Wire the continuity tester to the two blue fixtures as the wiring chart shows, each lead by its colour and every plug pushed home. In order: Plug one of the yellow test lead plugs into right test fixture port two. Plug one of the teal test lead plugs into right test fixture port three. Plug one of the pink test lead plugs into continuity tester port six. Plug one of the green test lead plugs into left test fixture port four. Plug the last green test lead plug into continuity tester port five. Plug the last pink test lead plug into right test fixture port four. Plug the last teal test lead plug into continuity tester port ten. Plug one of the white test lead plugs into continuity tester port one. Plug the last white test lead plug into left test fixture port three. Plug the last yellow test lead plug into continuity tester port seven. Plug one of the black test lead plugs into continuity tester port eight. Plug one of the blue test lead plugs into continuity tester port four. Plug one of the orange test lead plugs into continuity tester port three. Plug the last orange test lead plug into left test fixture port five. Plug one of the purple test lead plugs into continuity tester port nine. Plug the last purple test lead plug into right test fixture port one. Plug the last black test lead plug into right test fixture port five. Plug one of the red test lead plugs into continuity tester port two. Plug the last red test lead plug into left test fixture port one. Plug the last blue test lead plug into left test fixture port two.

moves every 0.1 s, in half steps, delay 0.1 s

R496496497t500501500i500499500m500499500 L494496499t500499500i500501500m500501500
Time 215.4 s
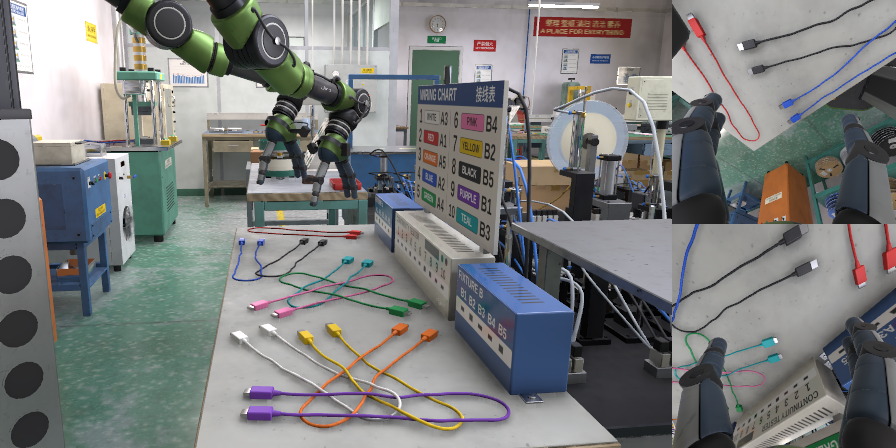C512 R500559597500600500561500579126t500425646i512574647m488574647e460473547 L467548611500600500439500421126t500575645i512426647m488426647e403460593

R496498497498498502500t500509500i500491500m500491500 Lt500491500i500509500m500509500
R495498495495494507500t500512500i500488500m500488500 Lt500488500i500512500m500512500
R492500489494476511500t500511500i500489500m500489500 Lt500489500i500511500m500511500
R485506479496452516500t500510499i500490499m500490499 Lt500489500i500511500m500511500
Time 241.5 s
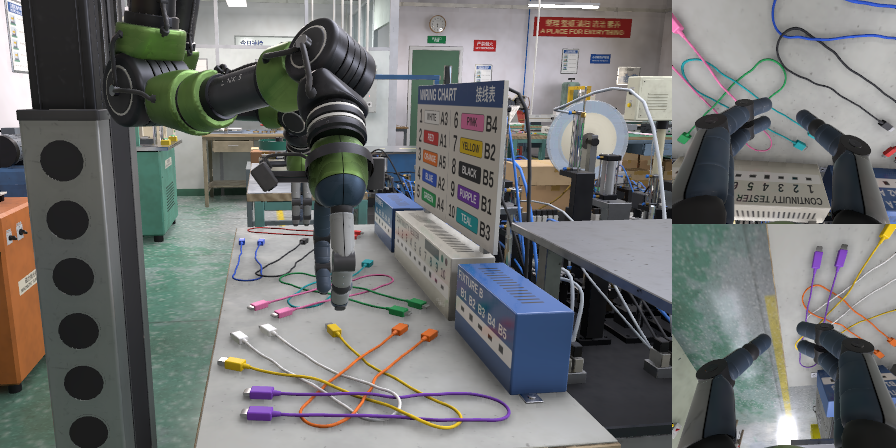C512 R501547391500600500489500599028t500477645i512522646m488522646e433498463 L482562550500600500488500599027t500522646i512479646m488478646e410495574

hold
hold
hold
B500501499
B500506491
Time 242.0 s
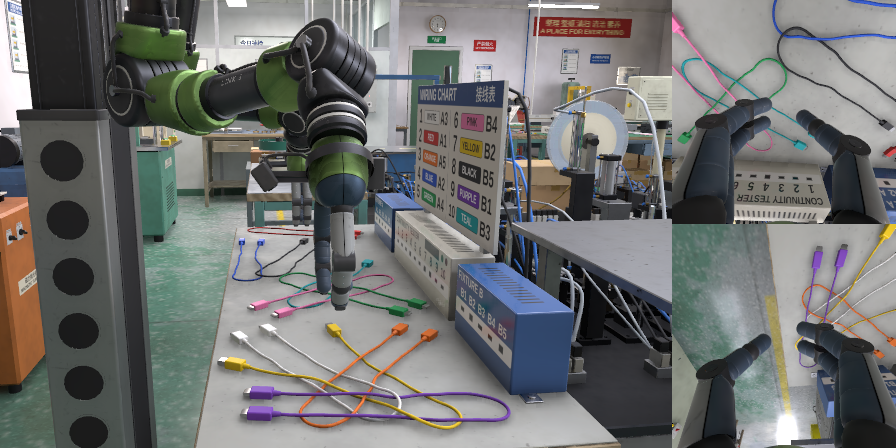C512 R501547391500600500489500599028t500477645i512522646m488522646e433498463 L482562550500600500488500599027t500522646i512479646m488478646e410495574

L498500500 B500514476
B501524461
B502532448
B502538439
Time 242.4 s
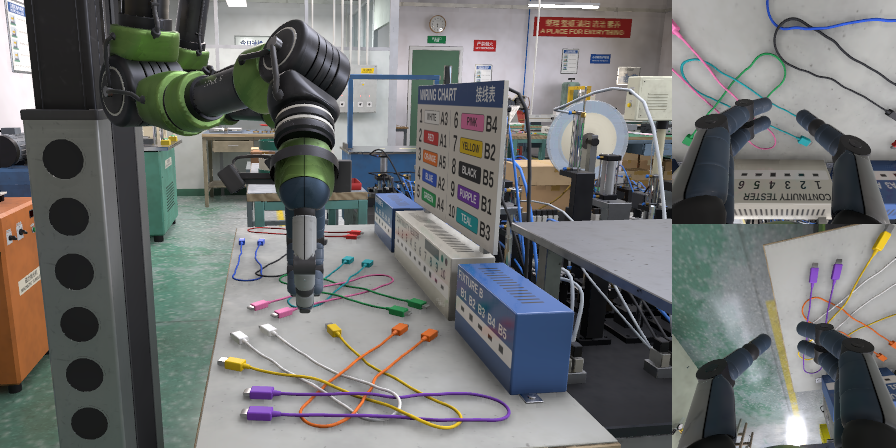C512 R488548392500600500500500600028t500477645i512522646m488522646e428498472 L487562552500600500499500600027t500522646i512479646m488478646e418495585

B503541434
B503541434
B502537439
B502531448
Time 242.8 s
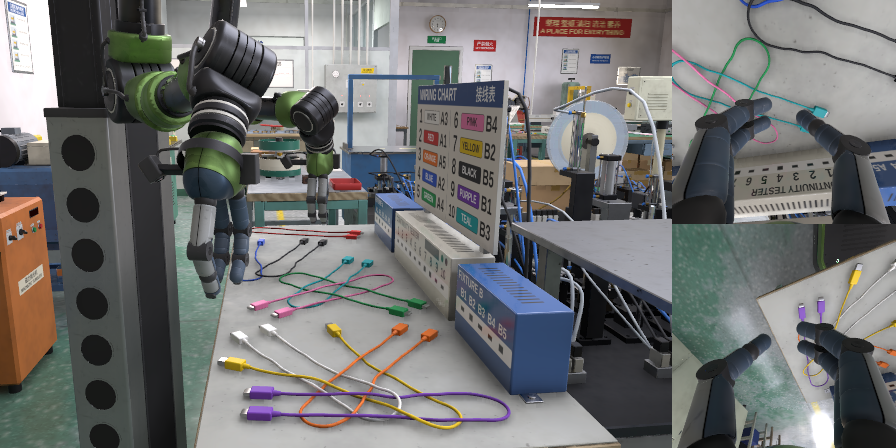C512 R464547400500600500520500598028t500477645i512522646m488522646e422498489 L495562557500600500519500598027t500522646i512479646m488478646e434495602

B502523461
B501513477
hold
hold
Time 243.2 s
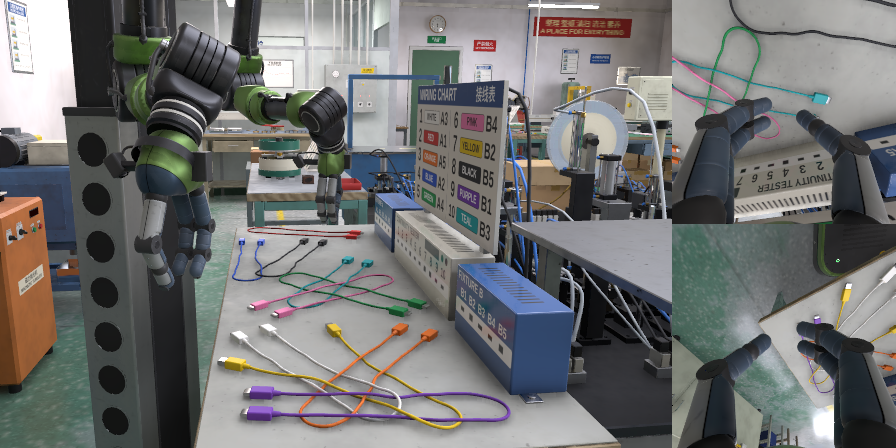C512 R456547403500600500527500596028t500477645i512522646m488522646e420498496 L499563558499600500527500596027t500522646i512479646m488478646e442495607

hold
hold
hold
hold
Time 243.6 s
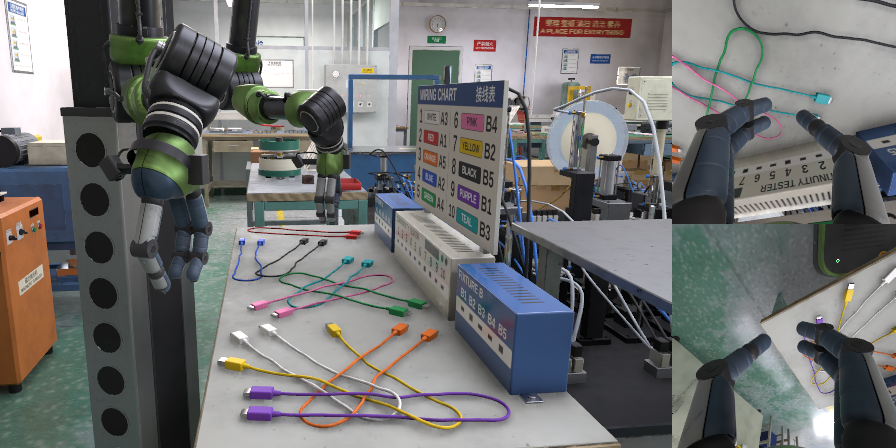C512 R456548402500600500527500596028t500477645i512522646m488522646e420498495 L498562556500600500526500596027t500522646i512479646m488478646e441495607

R517504518501494504500
R534514534504488507500
R559526556507476509500
R581534575509466510500
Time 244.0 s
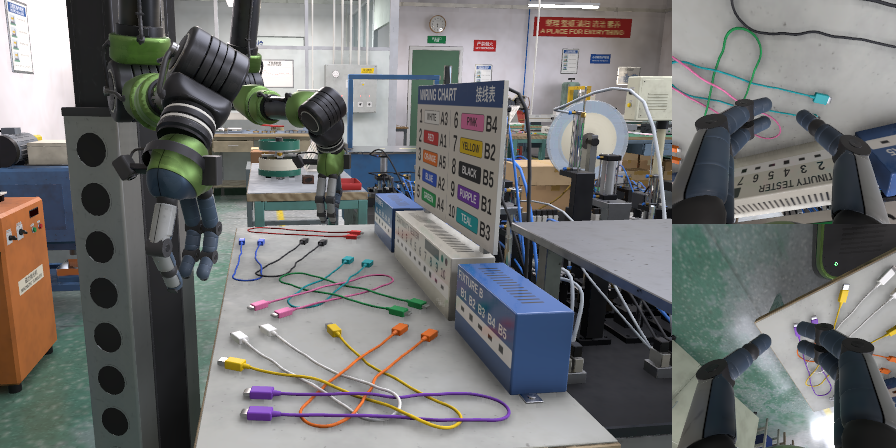C512 R459549406497600501523500597028t500477645i512522646m488522646e419498495 L499562557500600500526500596027t500522646i512479646m488478646e441495607

R600542591508454508500
R615546601507446504500
R622548609504438499500
R623546613503434495500
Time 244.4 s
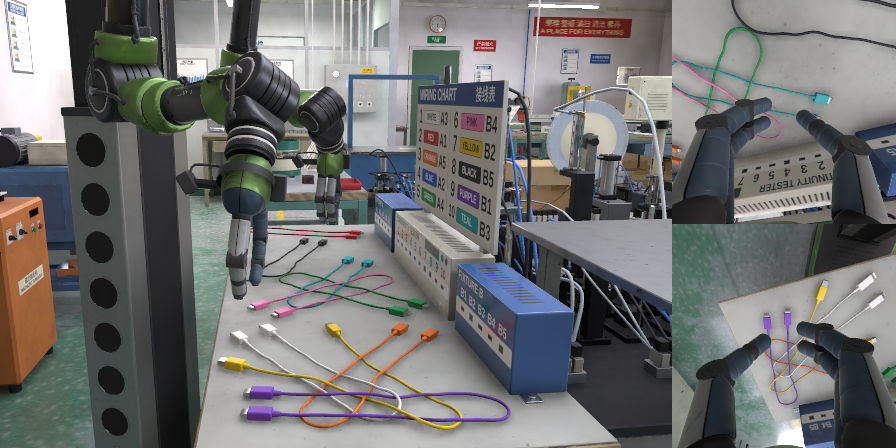C512 R478556422492600503495496600028t500477645i512522646m488522646e413498490 L498562557500600500526500596027t500522646i512479646m488478646e441495607

R619546621504434491500
R613546624505434488500
R610548627505436488500
R608552628506436490500
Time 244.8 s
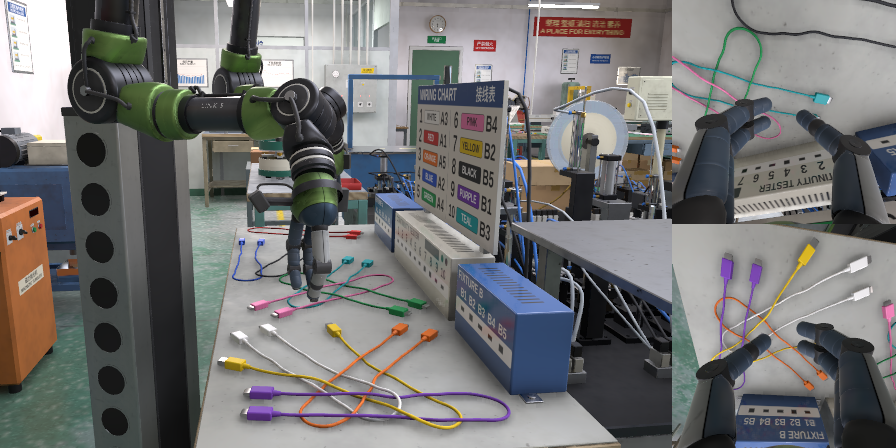C512 R496564441495600502459496591028t500477645i512522646m488522646e411498484 L498562557500600500526500596027t500522646i512479646m488478646e441495607

R608556628504438491500
R609558625504440491500
R607556618502444491500
R602550605500450492500
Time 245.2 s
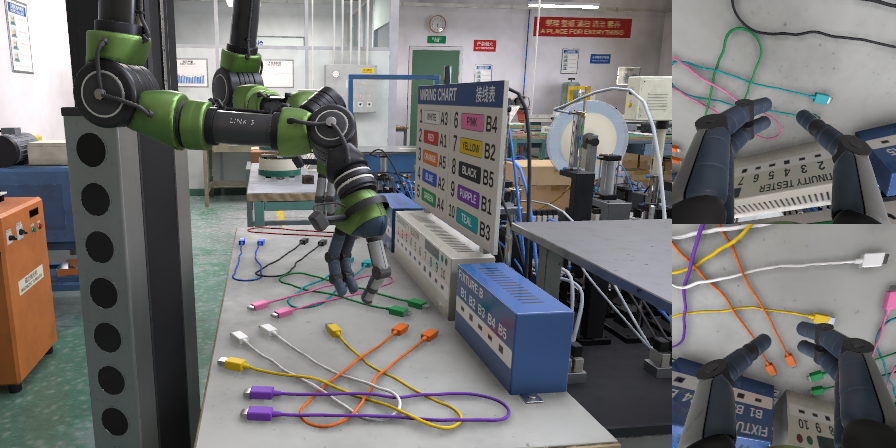C512 R511572458497600501435497576028t500477645i512522646m488522646e416499479 L499562557500600500526500596027t500522646i512479646m488478646e441495607

R581548583498462494500
R558546561499474496500
R533534537499484498500
hold
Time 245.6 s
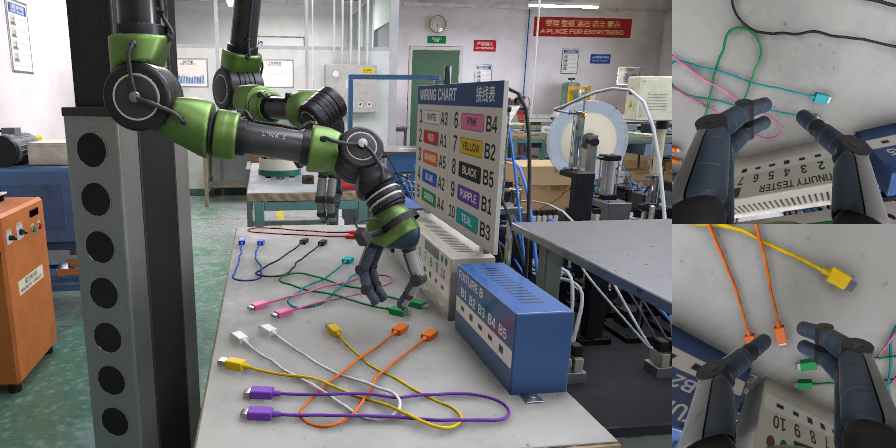C512 R524580471499600500421499561028t500477645i512522646m488522646e426500477 L499562557500600500526500596027t500522646i512479646m488478646e441495607

hold
R501502502
hold
hold
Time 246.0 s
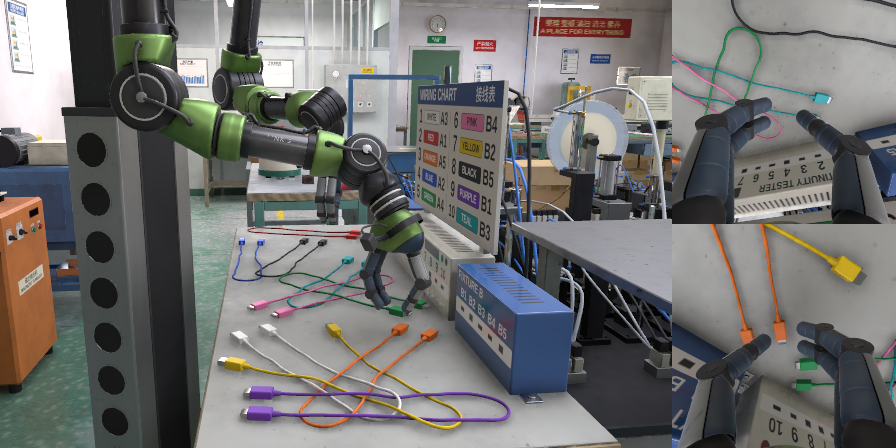C512 R525581472500600500419500559028t500477645i512522646m488522646e429500477 L499562557500600500526500596027t500522646i512479646m488478646e441495607

R509516502499496498500
R515534502499492498500
R515546500499490498500
R506548500
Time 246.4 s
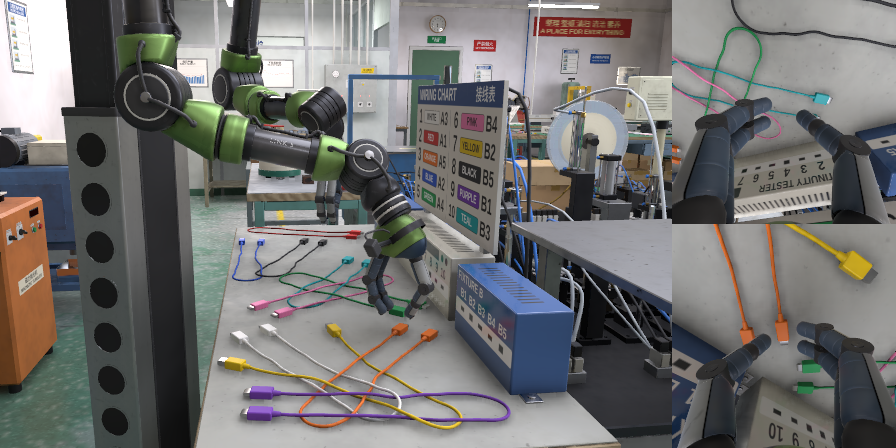C512 R527585472500600500418500557028t500477645i512522646m488522646e430500478 L499562557500600500526500596027t500522646i512479646m488478646e441495607

R502540499
R500530500
hold
hold
